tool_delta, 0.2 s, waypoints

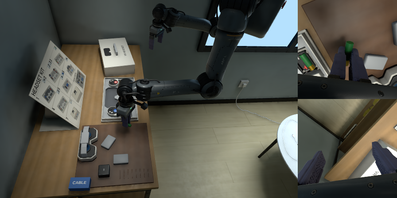R 99 682 1117, 0 100 0, -56 0 -83, 94. L -47 802 570, 2 98 -17, -42 -15 -90, 13. Base. Camera 882, 6 73 68, 100 -8 0

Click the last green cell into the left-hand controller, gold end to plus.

R500500500500500500500 L465445491495502466487 B500500500
